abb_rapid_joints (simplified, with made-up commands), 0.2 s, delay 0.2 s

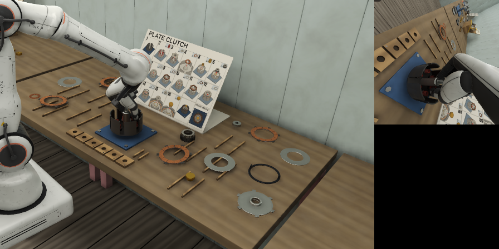R joints 12 -2 126 31 64 -162, 523 41 66, 44 -4 -90, -8 99 -9, 0, tips 22 52 176, 23 81 178, 9 64 89, -14 61 80, -31 59 72. Torso joints 391. Base. Camera -289 -957 802, 64 57 -51, 70 -71 7
MoveAbsJ [11.7,-2.3,126.0,31.2,64.2,-162.5], v10, fine, tool0;
g_MoveTo 0.0;
Set_thumb [21.5,51.8,175.9];
Set_index [23.0,81.5,177.9];
Set_middle [9.4,64.3,89.3];
Set_ring [-14.2,61.5,79.7];
Set_little [-31.1,59.3,72.3];
Set_torso [391.0];
Set_base [0.0,0.0,0.0];

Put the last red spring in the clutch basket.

MoveAbsJ [11.1,-2.2,126.1,31.6,63.5,-162.0], v20, fine, tool0;
g_MoveTo 0.6;
Set_thumb [22.7,60.1,174.0];
Set_index [24.2,72.9,175.2];
Set_middle [9.3,63.3,89.8];
Set_ring [-14.4,61.9,79.4];
Set_little [-30.4,58.7,72.3];
Set_base [0.0,0.1,0.0];
